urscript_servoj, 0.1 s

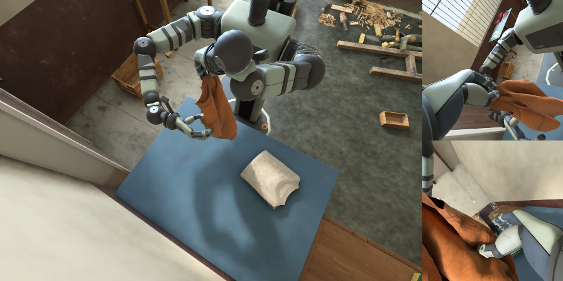R joints 95 32 73 82 -21 -50 8, 483 43 1122, -74 67 -1, 67 74 0, 44, tips 13 11 104, 17 67 105, 4 68 105, -11 66 102. L joints 129 13 74 46 -57 -109 -14, 428 27 1307, 1 -7 -100, 47 88 -6, 0, tips 16 -40 102, 18 -51 106, 3 -48 105, -11 -42 102. Torso joints 710. Base. Camera 737 241 1748, -30 -23 -93, -52 85 -5
servoj([1.6516, 0.5572, 1.2736, 1.4299, -0.3603, -0.8803, 0.1444]) # right
rq_move(116) # right
set_thumb([0.013, 0.011, 0.104]) # right
set_index([0.017, 0.067, 0.105]) # right
set_middle([0.004, 0.068, 0.105]) # right
set_ring([-0.011, 0.066, 0.102]) # right
servoj([2.2577, 0.2206, 1.2846, 0.8110, -0.9960, -1.9092, -0.2490]) # left
rq_move(255) # left
set_thumb([0.016, -0.040, 0.102]) # left
set_index([0.018, -0.051, 0.106]) # left
set_middle([0.003, -0.048, 0.105]) # left
set_ring([-0.011, -0.042, 0.102]) # left
set_torso([0.710])
set_base([0.000, 0.000, 0.0000])

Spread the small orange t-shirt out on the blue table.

rq_move(130) # right
set_thumb([0.013, 0.015, 0.104]) # right
set_index([0.018, 0.064, 0.105]) # right
set_middle([0.004, 0.067, 0.105]) # right
set_ring([-0.011, 0.065, 0.102]) # right
servoj([2.2575, 0.2201, 1.2856, 0.8102, -0.9945, -1.9102, -0.2499]) # left
set_thumb([0.019, -0.069, 0.083]) # left
set_index([0.016, -0.024, 0.093]) # left
set_middle([0.004, -0.037, 0.099]) # left
set_ring([-0.011, -0.043, 0.102]) # left
set_base([0.000, 0.000, -0.0002])
